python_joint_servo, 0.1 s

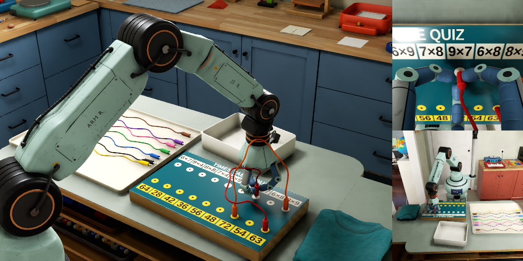R joints 21 38 87 5 46 99, 506 -205 859, 0 0 -100, -55 -84 0, 14, tips 0 -15 133, 13 8 133, -13 8 133. Torso joints 249. Base. Camera -496 -724 1669, 71 50 -49, 57 -82 -2
arm.servo_j([0.372, 0.667, 1.516, 0.082, 0.808, 1.724])
arm.gripper.move(0.014)
arm.move_thumb(0.000, -0.015, 0.133)
arm.move_index(0.013, 0.008, 0.133)
arm.move_middle(-0.013, 0.008, 0.133)
torso.move(0.249)
base.move(0.000, 0.000, 0.000)

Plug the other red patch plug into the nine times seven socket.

arm.servo_j([0.371, 0.668, 1.516, 0.081, 0.808, 1.724])
arm.gripper.move(0.016)
arm.move_thumb(0.000, -0.016, 0.133)
arm.move_index(0.014, 0.010, 0.132)
arm.move_middle(-0.013, 0.009, 0.131)
